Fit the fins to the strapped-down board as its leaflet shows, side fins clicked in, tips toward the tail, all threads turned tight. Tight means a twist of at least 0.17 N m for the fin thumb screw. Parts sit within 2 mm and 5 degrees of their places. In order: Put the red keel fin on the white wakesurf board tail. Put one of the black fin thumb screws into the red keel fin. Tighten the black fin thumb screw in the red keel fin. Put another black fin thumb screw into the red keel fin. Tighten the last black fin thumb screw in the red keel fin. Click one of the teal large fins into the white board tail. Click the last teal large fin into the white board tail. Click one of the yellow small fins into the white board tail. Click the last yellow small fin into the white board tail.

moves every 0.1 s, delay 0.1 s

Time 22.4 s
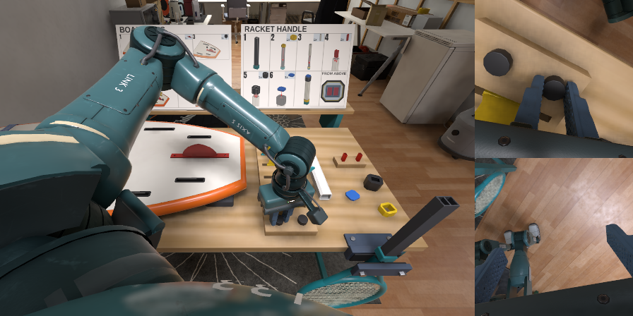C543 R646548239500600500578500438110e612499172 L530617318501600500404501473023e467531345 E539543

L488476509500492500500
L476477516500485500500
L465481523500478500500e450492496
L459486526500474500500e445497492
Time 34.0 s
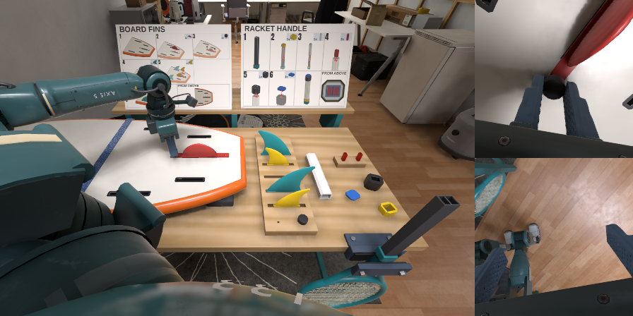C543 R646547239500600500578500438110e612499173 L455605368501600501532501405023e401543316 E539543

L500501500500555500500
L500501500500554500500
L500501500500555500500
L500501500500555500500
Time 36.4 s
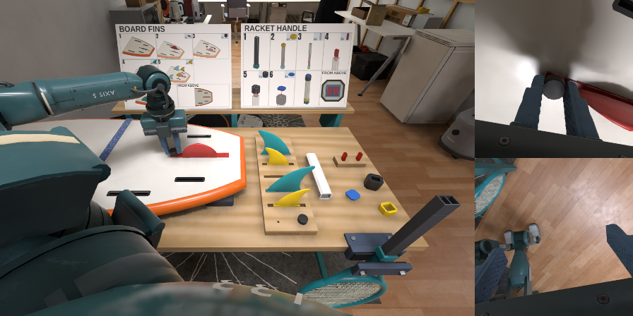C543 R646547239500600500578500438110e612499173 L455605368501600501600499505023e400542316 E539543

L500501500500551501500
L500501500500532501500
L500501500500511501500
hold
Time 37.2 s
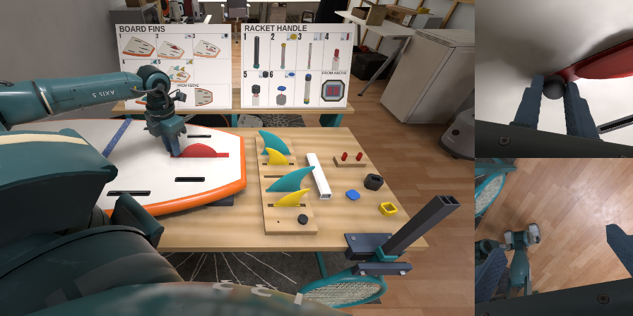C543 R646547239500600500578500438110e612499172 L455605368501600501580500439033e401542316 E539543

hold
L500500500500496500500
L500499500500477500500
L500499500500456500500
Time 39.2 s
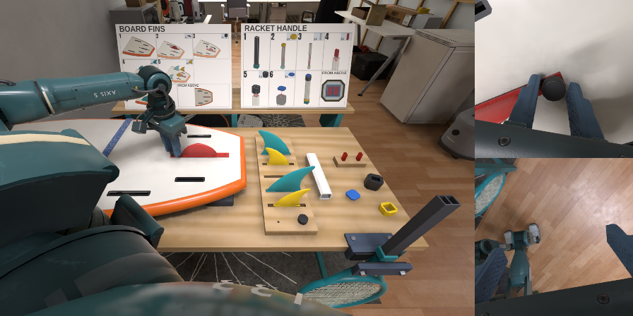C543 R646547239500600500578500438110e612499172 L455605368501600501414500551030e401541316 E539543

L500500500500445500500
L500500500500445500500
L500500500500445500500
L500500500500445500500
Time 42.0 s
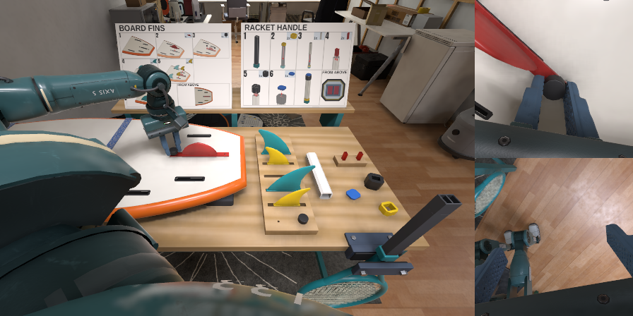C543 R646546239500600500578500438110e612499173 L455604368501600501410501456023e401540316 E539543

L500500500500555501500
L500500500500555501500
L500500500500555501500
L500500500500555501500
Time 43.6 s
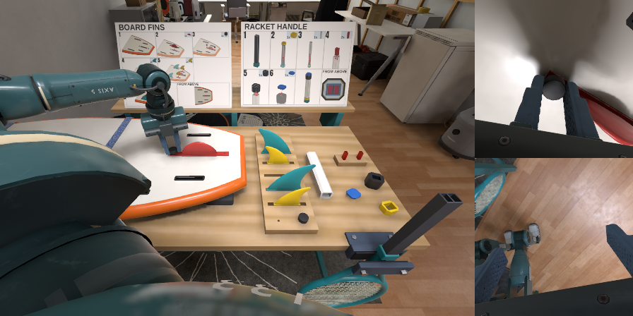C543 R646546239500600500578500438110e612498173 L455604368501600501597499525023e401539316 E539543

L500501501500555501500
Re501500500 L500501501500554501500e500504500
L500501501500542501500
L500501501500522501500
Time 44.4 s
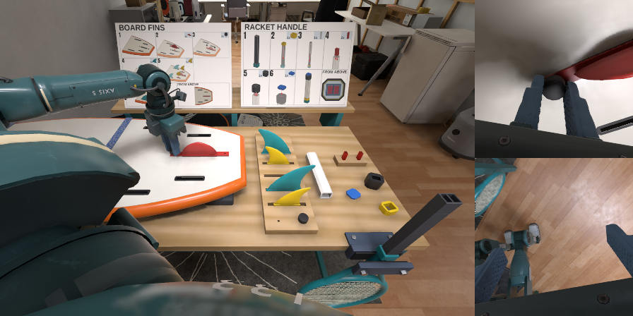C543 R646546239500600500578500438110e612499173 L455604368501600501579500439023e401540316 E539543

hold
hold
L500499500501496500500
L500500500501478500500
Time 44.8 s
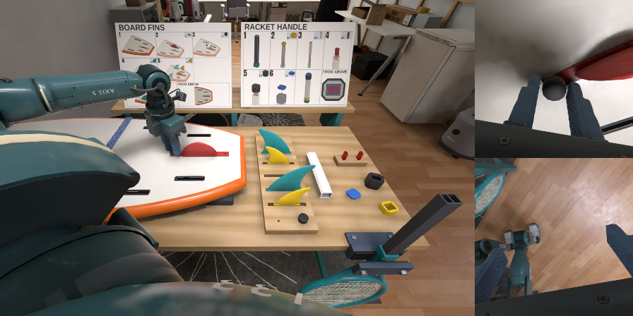C543 R646546239500600500578500438110e612499173 L455604368501600501580500440030e401540316 E539543

L500500500500458500500
L501500500500449500500
L500500500500448500500
L500500500500449500500
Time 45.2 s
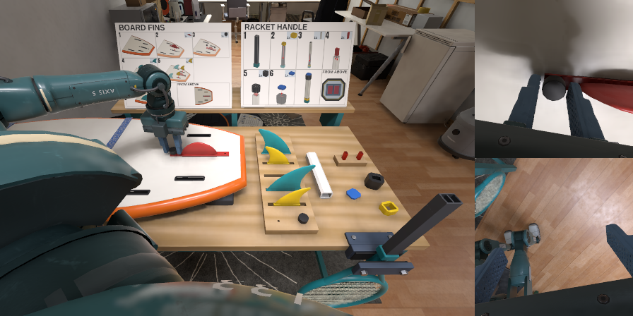C543 R646546239500600500578500438110e612499173 L455604368501600501600499497030e401540316 E539543

L500500500500448499500
L500500500500448499500
L500500502501447500500
L500500501500448500500
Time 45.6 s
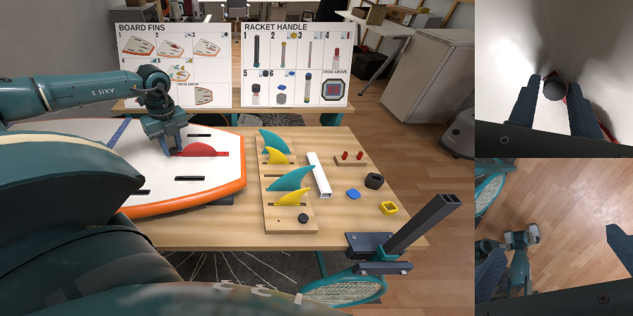C543 R646546239500600500578500438110e612499173 L455604368501600501573498569030e401540316 E539543

L500500500500448500500
L500500500500448500500
L500500500501447500500
L500500500501448500500
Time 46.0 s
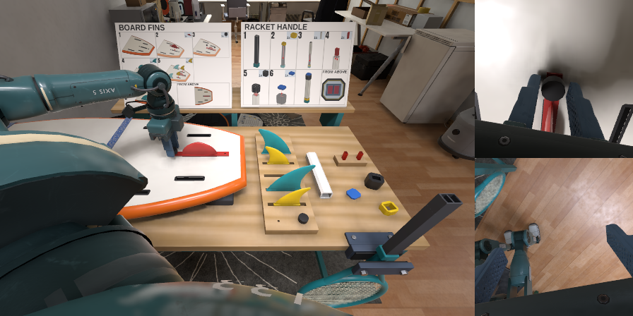C543 R646546239500600500578500438110e612499173 L455604368500600501502499600030e401539316 E539543

L500500500500452500500
L500500500500470499500
hold
L500500499500499500500
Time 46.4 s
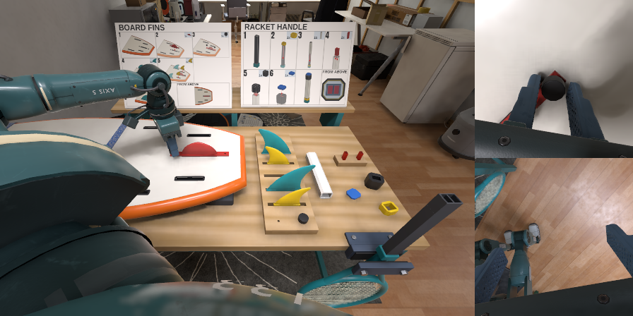C543 R646546239500600500578500438110e612499173 L455604368501600501448499585030e401539316 E539543

hold
L500500500500500500486
hold
L500500501
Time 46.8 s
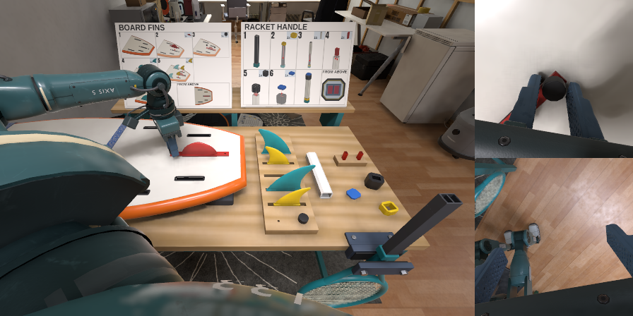C543 R646546239500600500578500438110e612499173 L455604368501600501448499585024e401539316 E539543

hold
hold
L501500500500500500491
L501500500500504500500
L501500500500523500500
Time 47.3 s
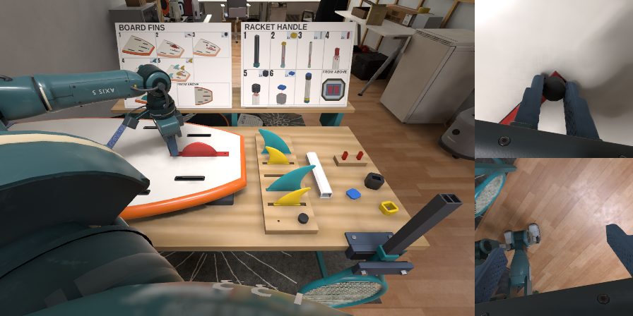C543 R646546239500600500578500438110e612499173 L455604368501600501448499586023e401539316 E539543

L501500501500543500500
L501500501500553500500
L501500500500555500500
L501500500500554500500
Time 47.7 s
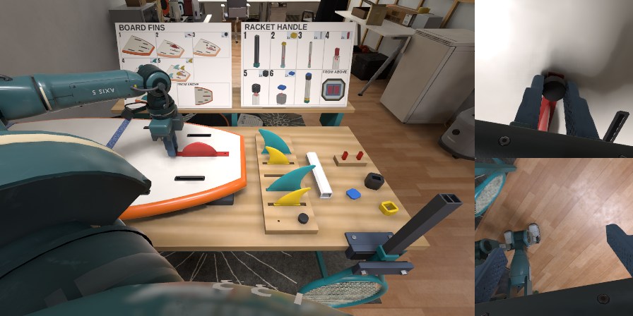C543 R646546239500600500578500438110e612499173 L455604368501600501510499600023e401539316 E539543

L501500500500554501500
L501500500500555501500
L501500500500555500500
L501499500499554500500
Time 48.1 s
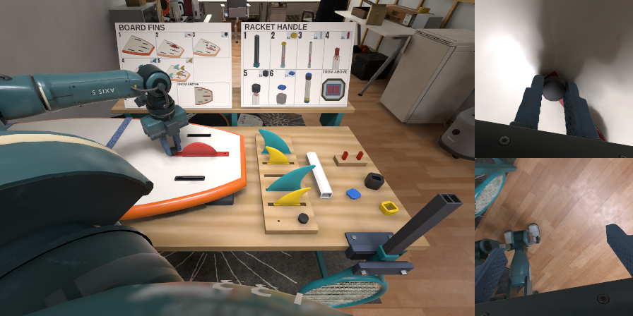C543 R646546239500600500578500438110e612499173 L455604368501600502580498561023e401539316 E539543

L501499500499555500500
L501499500500555501500
L500500500500551501500
L500500500500532500500
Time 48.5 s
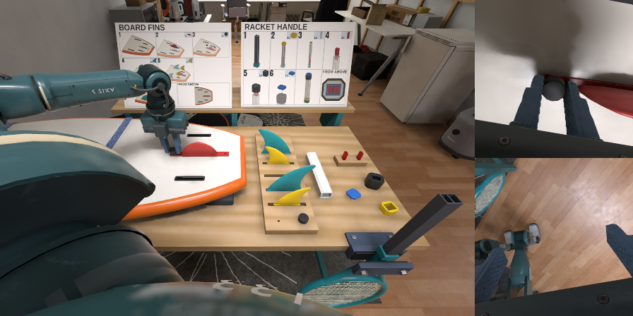C543 R646546239500600500578500438110e612499173 L455604368501600502597500476024e401538316 E539543

L500500500500512500500
hold
hold
L500500500500501500510
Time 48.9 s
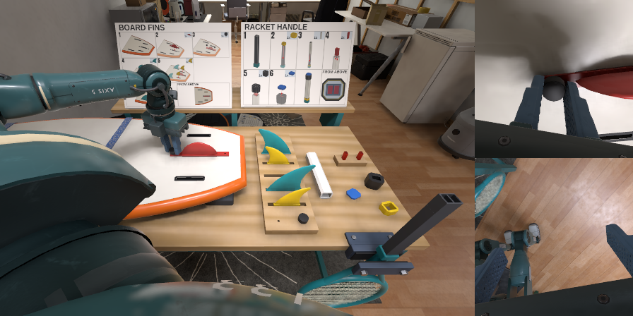C543 R646546239500600500578500438110e612499173 L455604368501600502594500466023e401538316 E539543

L500500500500501500507
hold
hold
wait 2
L503490499500499500508
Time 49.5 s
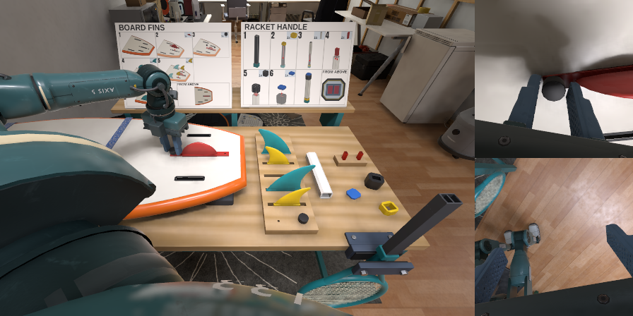C543 R646546239500600500578500438110e612499173 L455604368501600502594500465030e401538316 E539543

L508480496500495500500
L522480488500486500500
L536487480500478500500
L545492476500473500500
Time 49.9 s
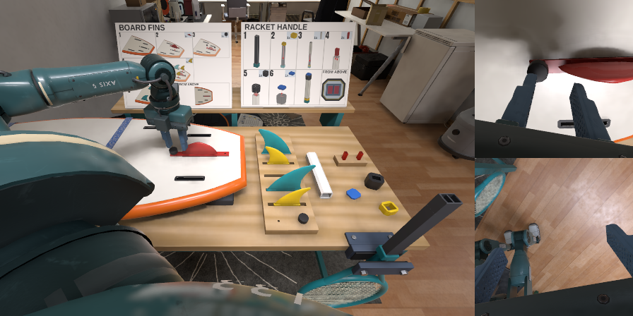C543 R646546239500600500578500438110e612499173 L462597364501600502598500479038e402539317 E539543

L548496474499470500500
Re500500500 L550498473499469499500e525507524
L550498472500469499500
L549497473500469500500
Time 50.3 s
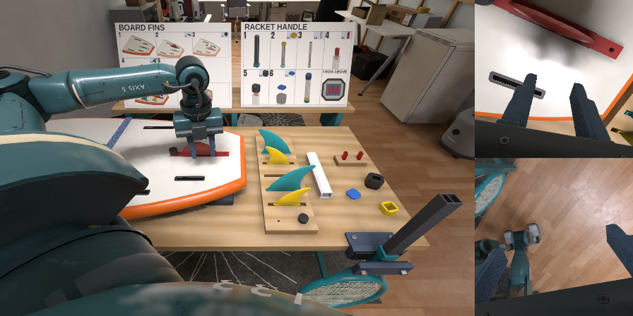C543 R646546239500600500578500438110e612499173 L486595351501600502596499529038e413543329 E539543

L549499472499469500500
L549499473500469499500
L548498473500469499500
L549498473500469499500e550505519
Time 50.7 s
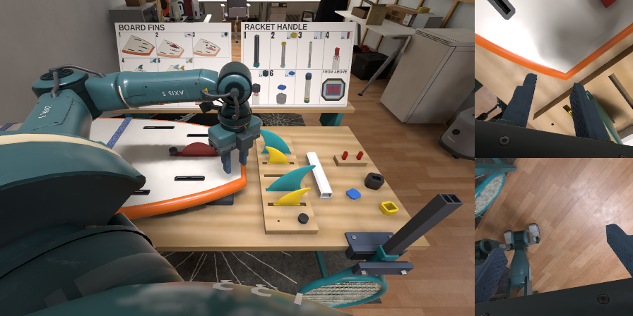C543 R646546239500600500578500438110e612499173 L505595340501600501576499565038e427546337 E539543

L550498473500469500500e552503517
L549498473500470500500e555504512
L548500473500470499500e555505507
L547506474500470499500e552505503
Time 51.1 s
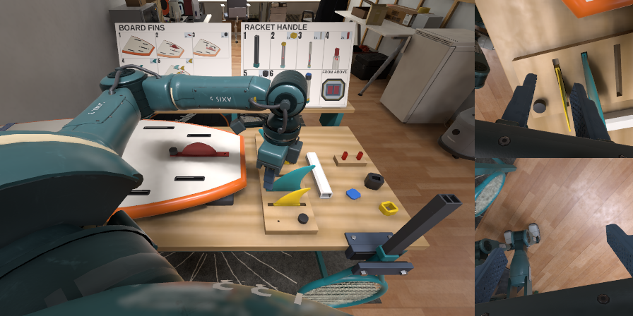C543 R646546239500600500578500438110e612499173 L526594328500600501539499592038e450548345 E539543

L544515476500472499500
L533528481500479499500
L521538487500486499500
L510534494500493500500
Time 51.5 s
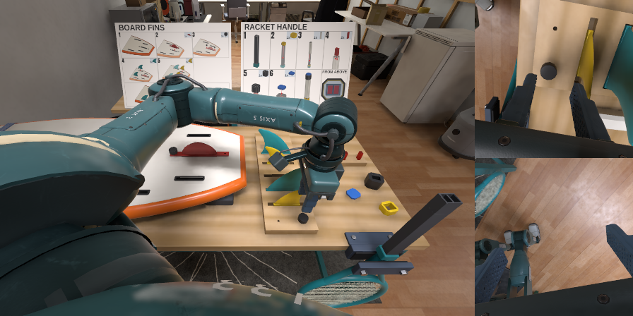C543 R646546239500600500578500438110e612499173 L543603319501600500504500600038e471552344 E539543

L503524498
L500512500500499499500
hold
hold
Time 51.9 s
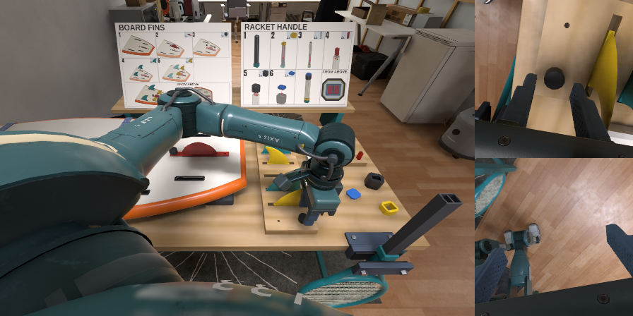C543 R646546239500600500578500438110e612499173 L545612318501600500499500600038e474558343 E539543

hold
Re501495499 L500506500e500498499
L500511500
L500513500
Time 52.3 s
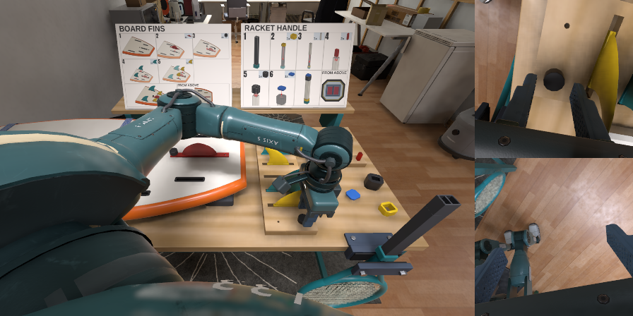C543 R646547239500600500578500438110e612500172 L545615318501600500499500600038e473559343 E539543

L500511500
L500505500
L500502500
hold
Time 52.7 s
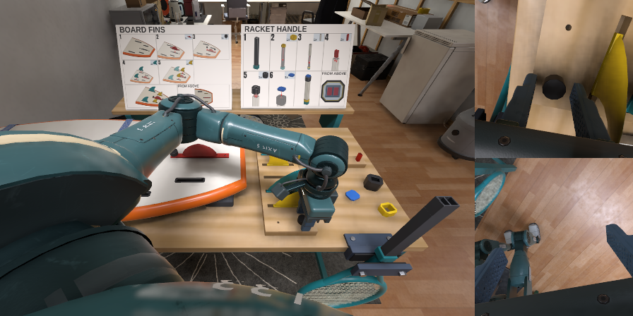C543 R646548239500600500578500438110e612499172 L545618318501600500499500600038e473560342 E539543

L500500500
L500500500500501500474
hold
hold
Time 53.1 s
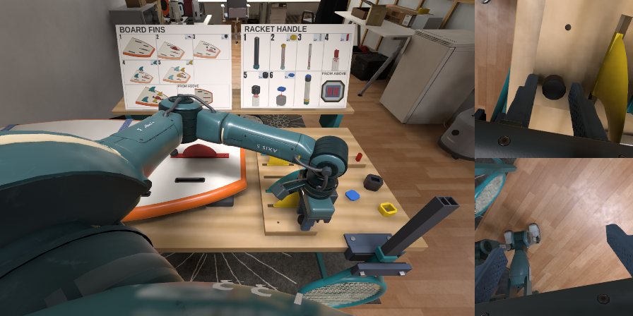C543 R646548239500600500578500438110e612499172 L545619318501600500500500600030e473561342 E539543

hold
hold
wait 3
L500490500
L499478500500499500500
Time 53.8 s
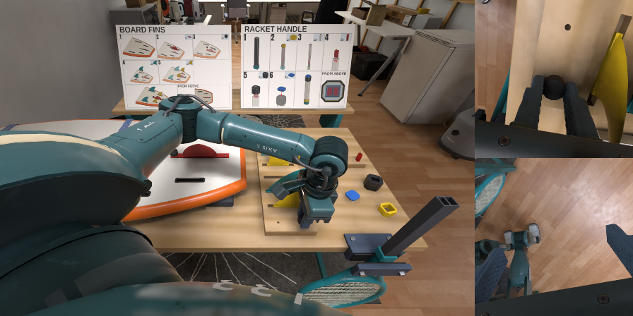C543 R646548239500600500578500438110e612499172 L545619318501600500500500600023e473561342 E539543

L497466503500494500500
L494458508500487500500
L486462514499475500500
L480471519499465501500
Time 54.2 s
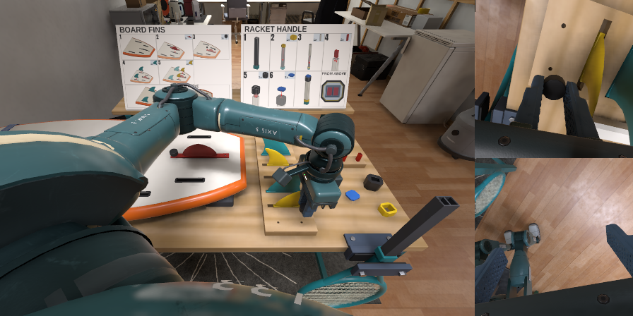C543 R646548239500600500578500438110e612499172 L543605320502600501490500599023e472555344 E539543

L478482522500460501500
L478490523500459500500
L477495523500459500500
L476498523500459501500
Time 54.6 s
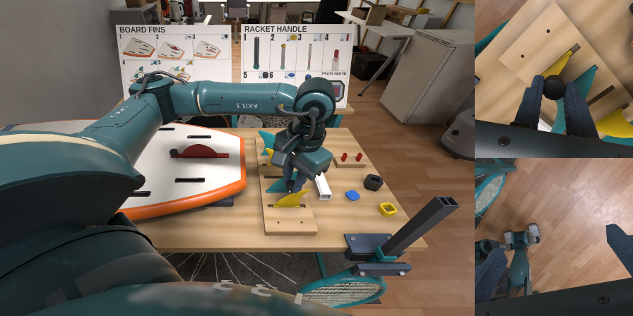C543 R646548239500600500578500438110e612499172 L534596329501600500437501578023e461551345 E539543

L477499522500459501500
L477499522500459500500
L477499522500459500500
L477499523501459500500
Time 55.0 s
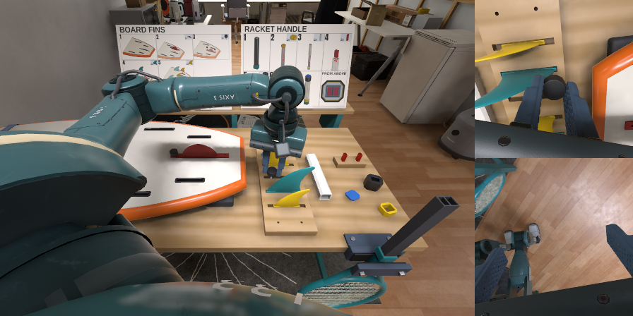C543 R646548239500600500578500438110e612499172 L524595339501600500403501525023e449551344 E539543

L478499523501459501500e477495495
L478499522500459501500e479494495
L477499522500459500500
L477499523500459500500
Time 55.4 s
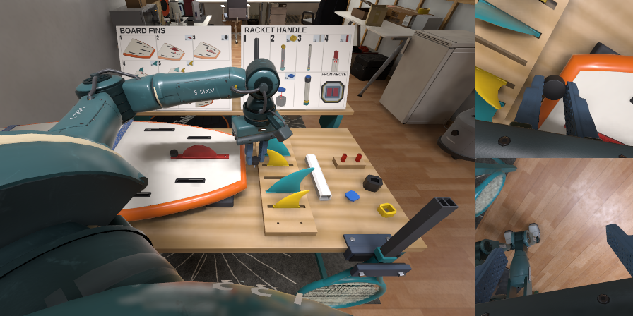C543 R646548239500600500578500438110e612499172 L514595349501600500407501463023e439549342 E539543

L477498523500460500500
L477499522500459500500
L477499523500459500500
L478499522501460501500
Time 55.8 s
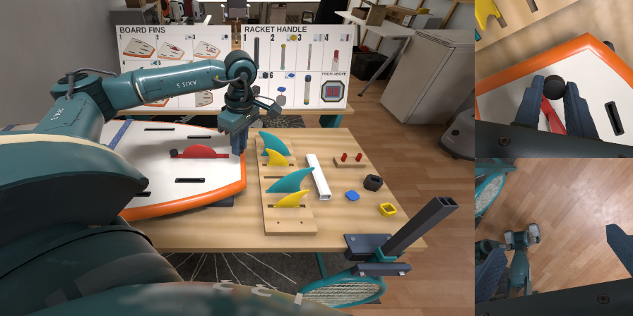C543 R646548239500600500578500438110e612499172 L503594359501600500446501416023e431548339 E539543

L480504519501464501500
L484510515500472500500
L491514509500484500500
L496516503
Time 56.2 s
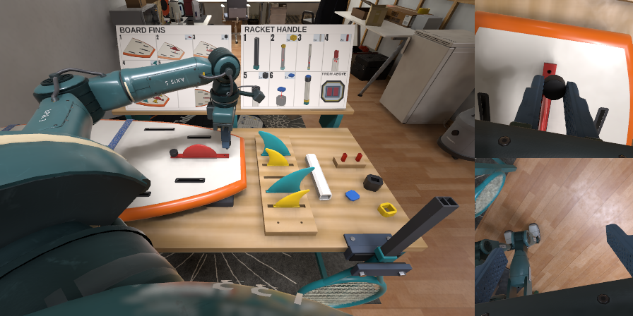C543 R646548239500600500578500438110e612499172 L495596367501600501497501400023e426548337 E539543

L500511500
hold
L500500500500500499500
L500500500
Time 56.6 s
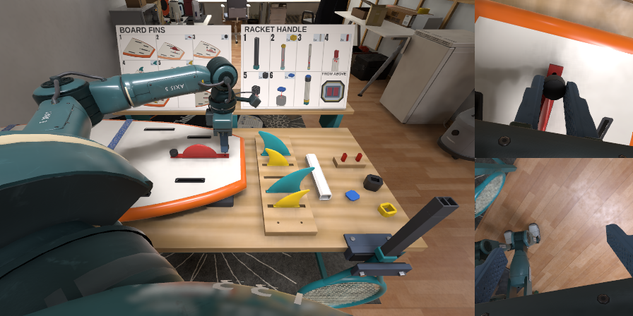C543 R646548239500600500578500438110e612499172 L494600368501600501502501400023e425549336 E539543

hold
hold
L500502500
L500505500
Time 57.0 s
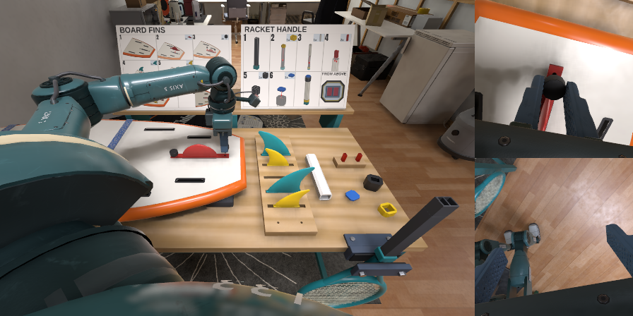C543 R646548239500600500578500438110e612499172 L494600368501600501502501400023e425549336 E539543

L500505500
L500504500
L500504499
L500503499
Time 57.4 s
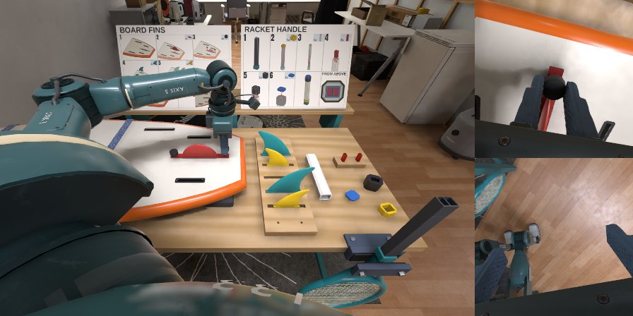C543 R646548239500600500578500438110e612499172 L494603368501600501502501400023e425549336 E539543

L500502500
L500503500
L500504500
L500504500
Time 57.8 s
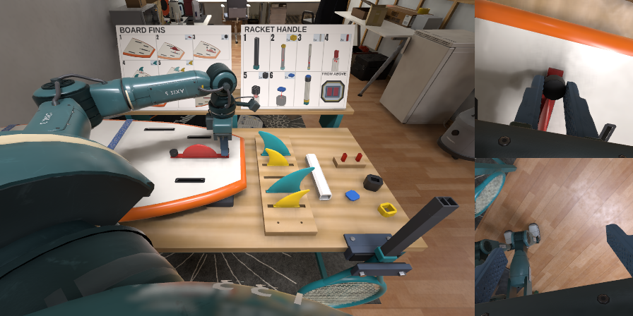C543 R646548239500600500578500438110e612499172 L494604368501600501502501400023e425550336 E539543

L500504500
L500504500
hold
hold
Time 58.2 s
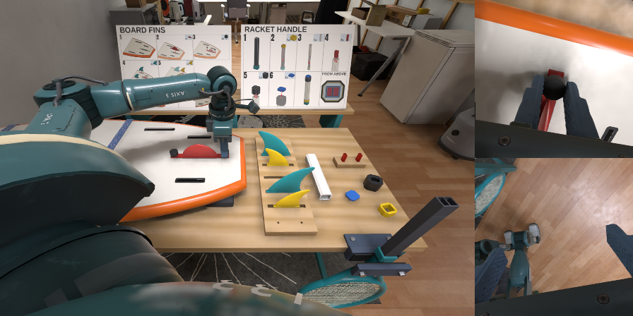C543 R646548239500600500578500438110e612499172 L494605368501600501502501400023e425550336 E539543

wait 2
L500501500500523500500
L500501500500545500500e501497501
L500501500500553500500
L500501500500554500500
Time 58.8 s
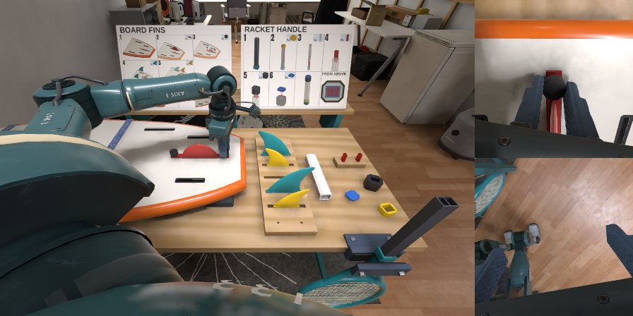C543 R646548239500600500578500438110e612499172 L494605368501600501469501405023e425549336 E539543

L500501500500554500500
L500501500500553500500
L500501500500553500500
L500501500500554500500
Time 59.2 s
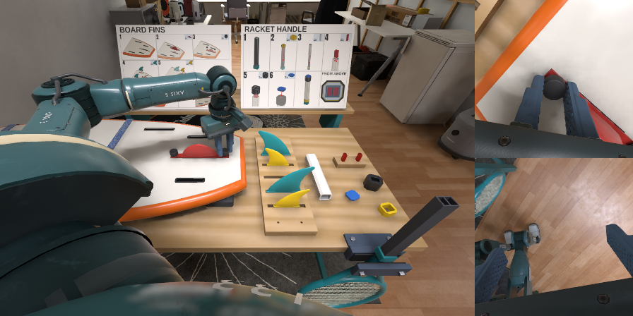C543 R646548239500600500578500438110e612499172 L494605368501600501410501457023e425549336 E539543

L500501499500553500500e501496501
L500501499500553500500
L500501499500554500500
L500501500500554500500
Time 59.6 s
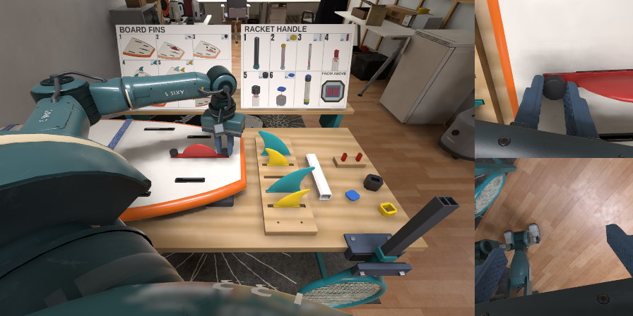C543 R646548239500600500578500438110e612499172 L494605368501600501407501536023e425548336 E539543

L500501500500554500500
L499501500500554500500
L499501500500553500500
L499501500500553500500
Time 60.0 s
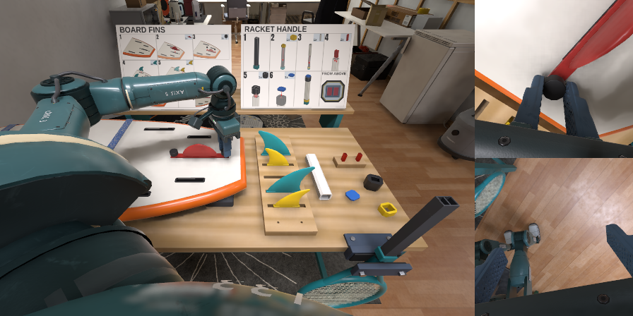C543 R646548239500600500578500438110e612499172 L494605368502600501463500593023e425548336 E539543

L499501500500553500500
L499501500501554500500
L499500500501554500500e499495500
L499500500500553500500
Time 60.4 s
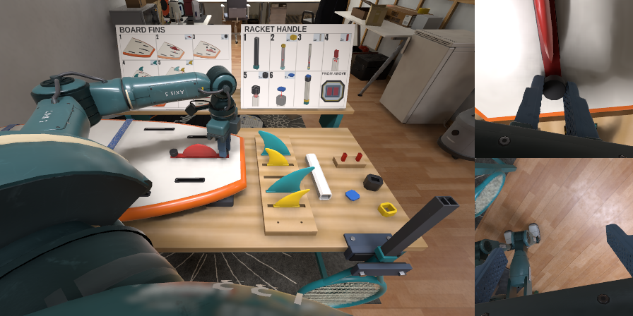C543 R646548239500600500578500438110e612499172 L494605368502600500542499591023e425549336 E539543

L500500500500553500500
L500500500501553500500
L500500501501554500500
L500500501500553500500
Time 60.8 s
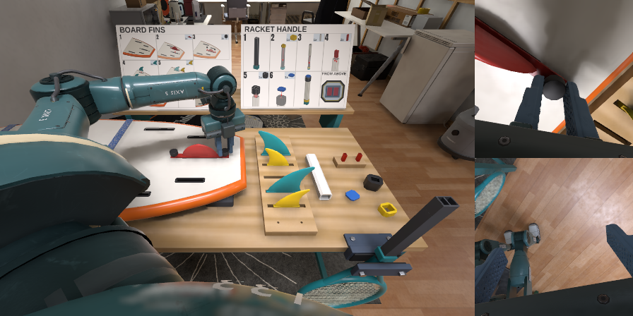C543 R646548239500600500578500438110e612499172 L494605368501600500595499531023e425548336 E539543

L500500501500553500500
L500500501500553500500
L500500501500554500500
L500500500500550500500
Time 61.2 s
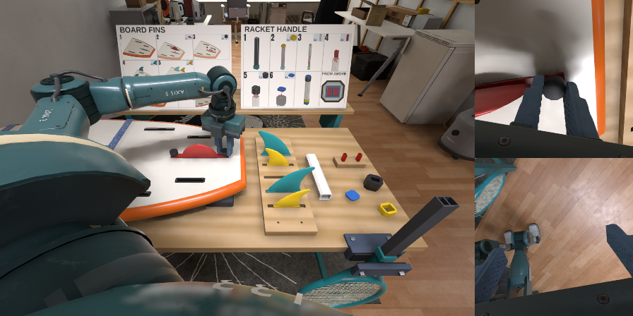C543 R646548239500600500578500438110e612499172 L494605368501600500588499453023e425548336 E539543

L500500500500531500500
L500500500500511500500
hold
hold
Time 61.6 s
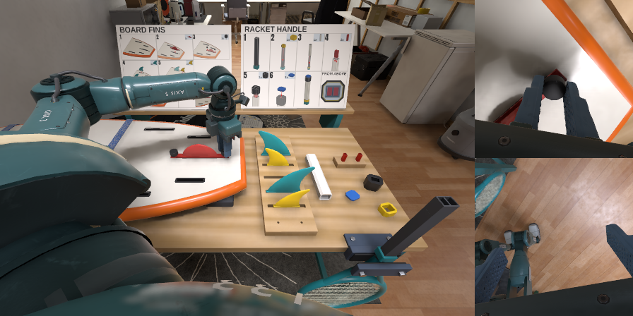C543 R646548239500600500578500438110e612499172 L494605368501600500556500417023e425548336 E539543

L501500500500500500510
L501499500500496500507
L501499500500477500500e501496501
L500499500500456500500
